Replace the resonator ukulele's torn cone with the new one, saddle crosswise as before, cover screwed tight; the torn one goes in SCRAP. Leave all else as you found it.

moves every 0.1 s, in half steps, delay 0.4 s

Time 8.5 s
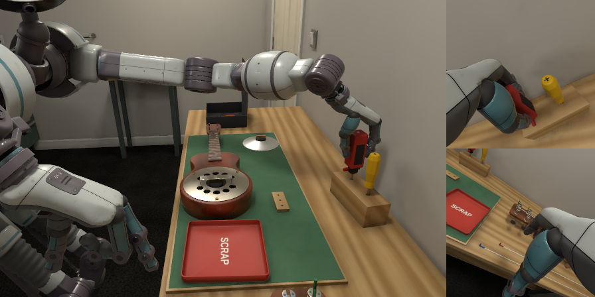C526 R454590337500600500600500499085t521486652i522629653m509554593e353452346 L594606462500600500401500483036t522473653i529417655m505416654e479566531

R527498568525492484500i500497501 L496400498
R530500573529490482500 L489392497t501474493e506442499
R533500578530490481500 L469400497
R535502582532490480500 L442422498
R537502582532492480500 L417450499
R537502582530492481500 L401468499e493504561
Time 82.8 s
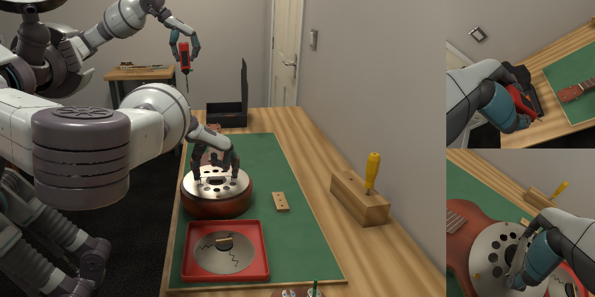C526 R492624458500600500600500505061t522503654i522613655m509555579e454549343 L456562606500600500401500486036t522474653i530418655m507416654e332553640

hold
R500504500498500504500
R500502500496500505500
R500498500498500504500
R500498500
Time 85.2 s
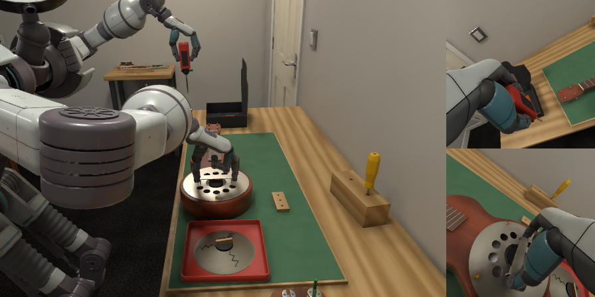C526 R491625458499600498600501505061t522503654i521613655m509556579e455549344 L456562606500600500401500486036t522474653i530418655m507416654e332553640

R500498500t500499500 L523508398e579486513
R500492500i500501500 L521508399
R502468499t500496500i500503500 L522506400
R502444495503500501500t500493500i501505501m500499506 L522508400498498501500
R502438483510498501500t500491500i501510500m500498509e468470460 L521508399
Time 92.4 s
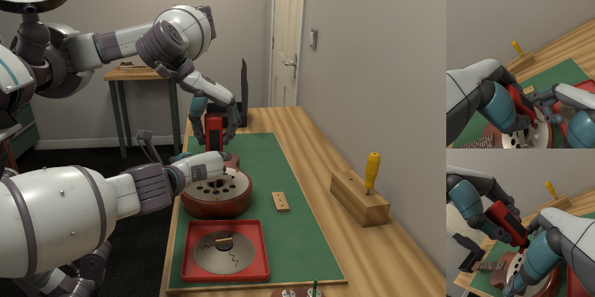C526 R484598433487534593599502513081t521490653i521628653m509554593e384560301 L493583436499600499401499483036t520474653i529418655m506416655e476526547

R521492435500496500500i500502500
R533504428502490499500e498504501 L497498499500502500500
R549526440502482499500e531522510 L500500500500510500500
R562544456501476497500e555548520 L503504501500518500500
R565556465502474499500e564570528 L504506502500524500500
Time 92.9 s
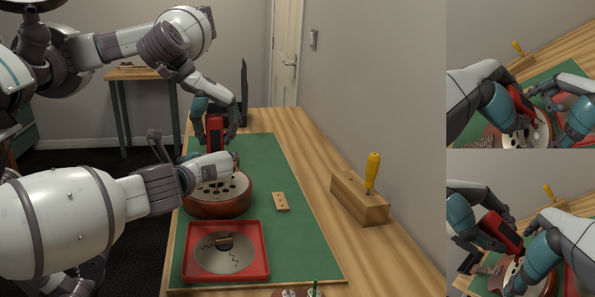C526 R490596426486535593599502514080t521490652i521625654m509554593e384560300 L493583436499600499401499483036t520473653i529418655m506416655e476526546

R562558467500476500500e564582535 L501506502498528501500
R551548471500480500500e555574536 L498504501498530501500
R536534478500484500500 L498504501500528500500
R519518489499492498500 L498502501500524500500
L498502501498520501500
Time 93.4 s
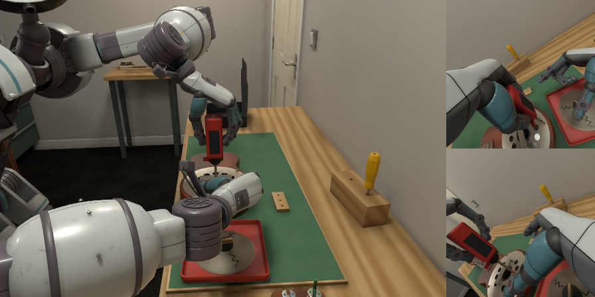C526 R505607411467534588594500535081t521489652i521626654m509554593e397575306 L493584436499600500400499501036t520473653i529418655m506416655e475528552

R500500500 L498500501
Lt503473493i500516496
hold
hold
L500500500
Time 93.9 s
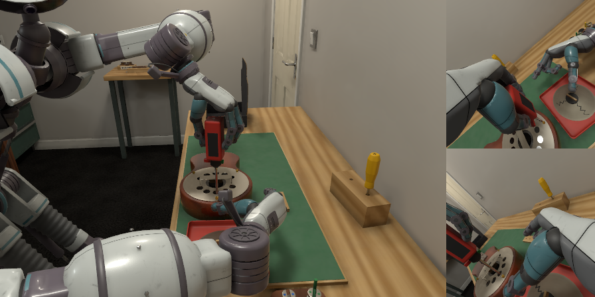C526 R510612408461534586591500542081t521489652i521626654m509554593e403581310 L493586436499600500402499520036t520473653i529418655m506416655e474530558

L498506501
L498510501
L500512500
L500512500
L500512500
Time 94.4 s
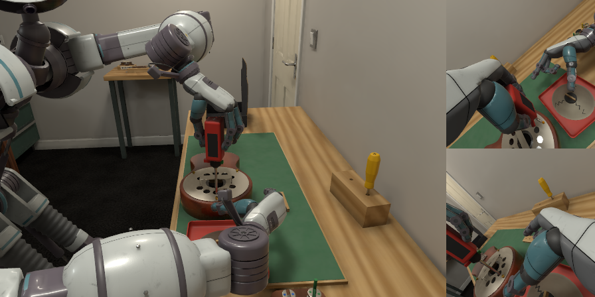C526 R510612408461534586591500542081t521489652i521626654m509554593e403581310 L493586436499600499402499520036t521473653i530417655m506416655e474531558

L500514500501502502500
hold
L501514502501500502500
hold
hold
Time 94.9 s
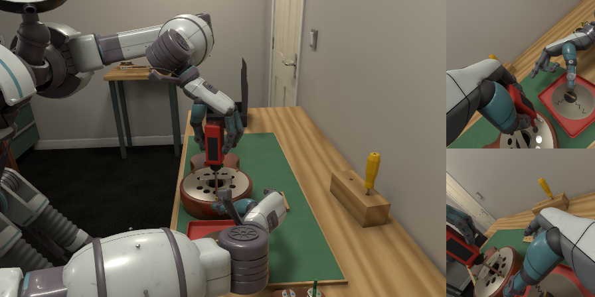C526 R510612408461534586591500542081t521489652i521626654m509554593e403581310 L493588436499600499402499520036t521473653i530417655m506416655e474533558

L498514501
hold
hold
hold
hold
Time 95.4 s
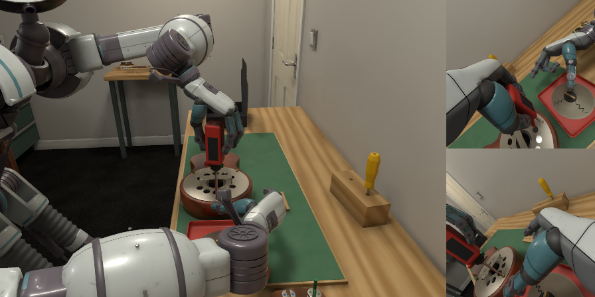C526 R510612408461534586591500542081t521489652i521626654m509554593e403581310 L493588436499600499402499521036t521473653i530417655m506416654e474533558

L500514500
hold
hold
hold
L499514503
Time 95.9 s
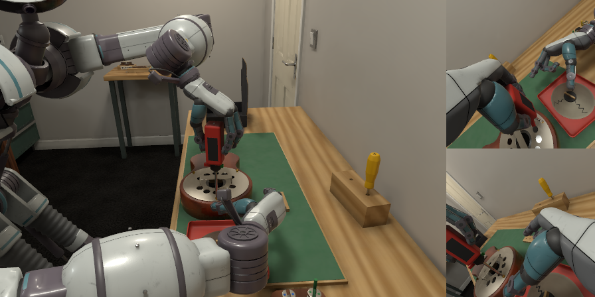C526 R510612408461534586591500542081t521489652i521626654m509554593e403581310 L493589436499600499402499521036t521473653i530417655m506416654e474533558

hold
hold
L500514500
hold
L500514500
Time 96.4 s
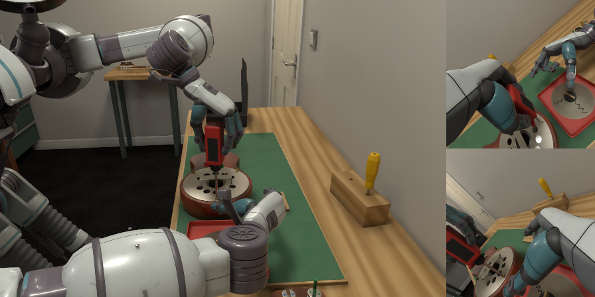C526 R510612408461534586591500542081t521489652i521626654m509554593e403581310 L493589436499600499402499521036t521473653i530417655m506416654e474533558

hold
L500516500
Lt503473493i499517495m500510496
hold
L499514503
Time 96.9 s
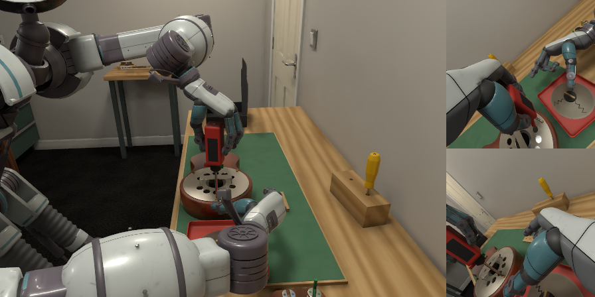C526 R510612408461534586591500542081t521489652i521626654m509554593e403581310 L493589436499600499402499521036t521473653i530417655m506416654e474533558

hold
L501514502
hold
L500514500
hold
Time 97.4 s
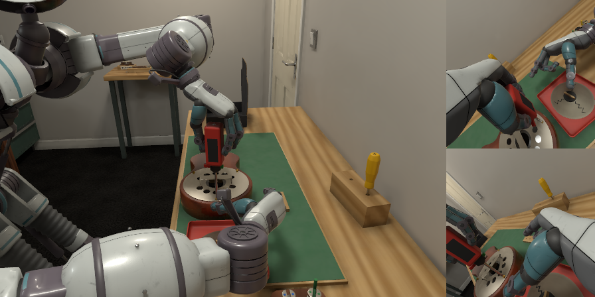C526 R510612408461534586591500542081t521489652i521626654m509554593e403581310 L493589436499600499402499521036t522474653i529417655m506417654e474534558

L500514500
hold
Lt496473493i501518495m501507498
hold
Lt490473493m501504499
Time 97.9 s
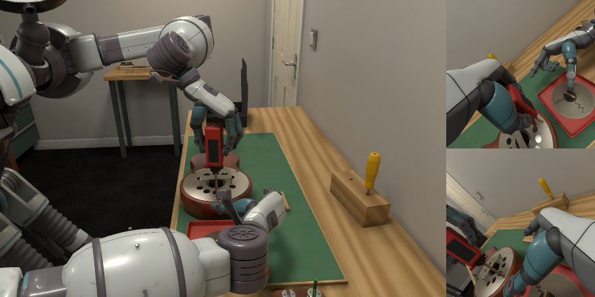C526 R510612408461534586591500542081t521489652i521626654m509554593e403581310 L493590437499600499402499520035t527473653i528417655m506419653e474534558

hold
L499514498t487473493m500503499
L499514498501494502500
L499514498501478502500t486473493
L500514500501468502500
